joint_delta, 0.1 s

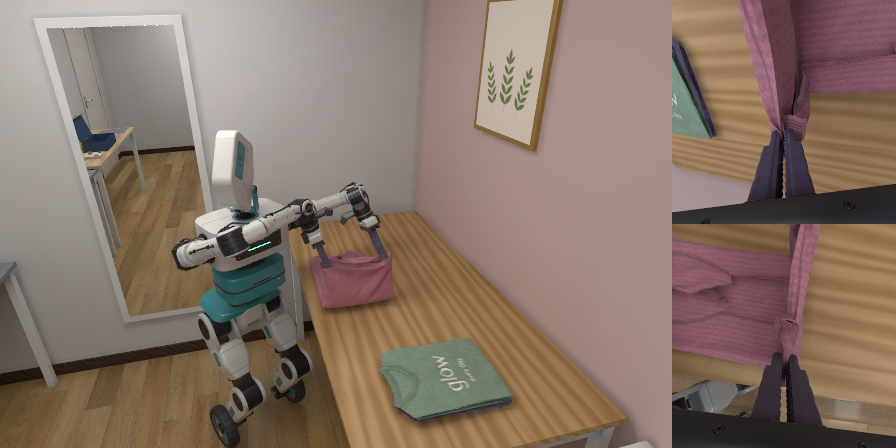R joints 117 -6 -85 93 106 -76 40, 325 180 212, 14 28 -95, 88 -48 -1, 7. L joints 118 80 -92 125 84 -96 -72, 431 383 211, 45 15 -88, -83 44 -34, 4. Torso joints 282. Base. Camera 1419 -723 1050, -68 60 -43, 67 74 -3

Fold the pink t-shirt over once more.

R513483512526486517545501 L509568517553495495487497 B500500500
